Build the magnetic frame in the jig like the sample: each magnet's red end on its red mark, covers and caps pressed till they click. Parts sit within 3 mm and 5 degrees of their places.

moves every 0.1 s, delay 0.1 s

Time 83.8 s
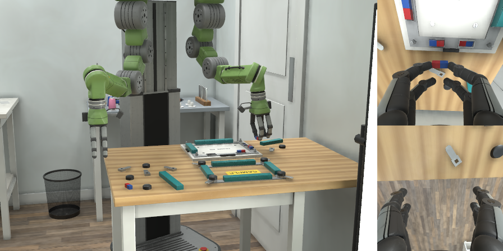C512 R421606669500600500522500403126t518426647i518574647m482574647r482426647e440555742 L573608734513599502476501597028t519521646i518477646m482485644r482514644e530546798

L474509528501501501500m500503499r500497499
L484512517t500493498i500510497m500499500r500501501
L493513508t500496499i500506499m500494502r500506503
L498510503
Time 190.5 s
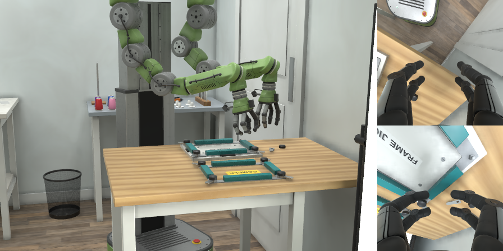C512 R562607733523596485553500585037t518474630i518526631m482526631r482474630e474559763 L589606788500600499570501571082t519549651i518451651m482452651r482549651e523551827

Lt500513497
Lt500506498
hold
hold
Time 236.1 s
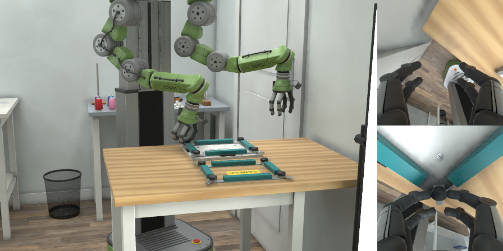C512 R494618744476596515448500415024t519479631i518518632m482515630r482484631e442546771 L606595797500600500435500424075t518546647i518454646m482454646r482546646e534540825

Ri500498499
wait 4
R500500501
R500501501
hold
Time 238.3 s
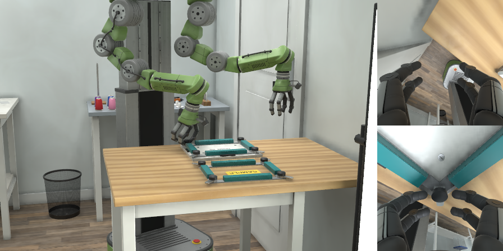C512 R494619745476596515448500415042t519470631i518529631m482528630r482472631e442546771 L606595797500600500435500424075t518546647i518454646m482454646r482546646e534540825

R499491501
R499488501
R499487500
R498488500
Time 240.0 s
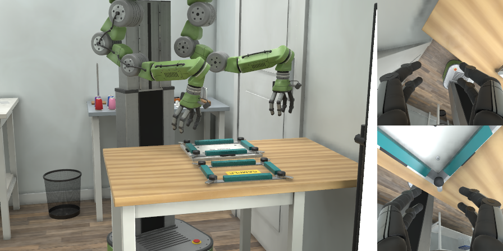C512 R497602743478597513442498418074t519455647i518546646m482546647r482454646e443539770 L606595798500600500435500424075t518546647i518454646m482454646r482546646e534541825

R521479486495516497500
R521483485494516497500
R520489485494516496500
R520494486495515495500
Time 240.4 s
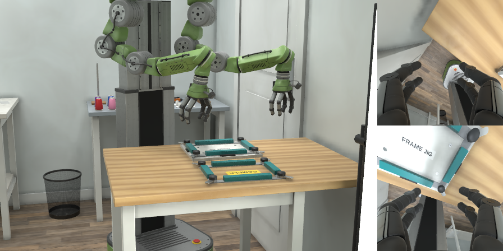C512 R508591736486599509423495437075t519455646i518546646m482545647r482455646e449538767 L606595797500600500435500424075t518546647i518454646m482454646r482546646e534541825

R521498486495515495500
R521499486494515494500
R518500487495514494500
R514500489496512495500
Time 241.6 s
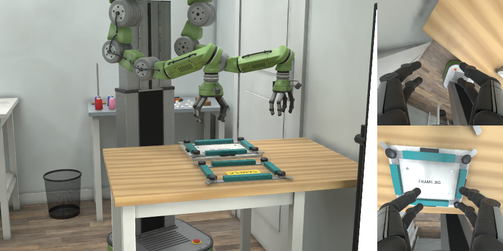C512 R522590725500600500405500468075t519455646i518546646m482545647r482455646e457543762 L606595797500600500435500424075t518546647i518454646m482454646r482546646e534541825

hold
hold
hold
hold
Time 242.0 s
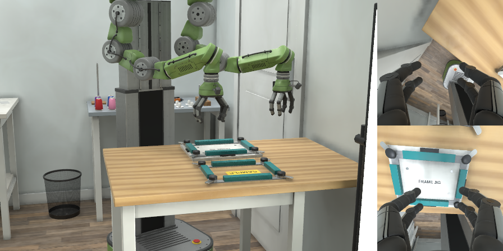C512 R522590725500600500405500468075t519455646i518546646m482545647r482455646e457543762 L606595797500600500435500424075t518546647i518454646m482454646r482546646e534541825

done
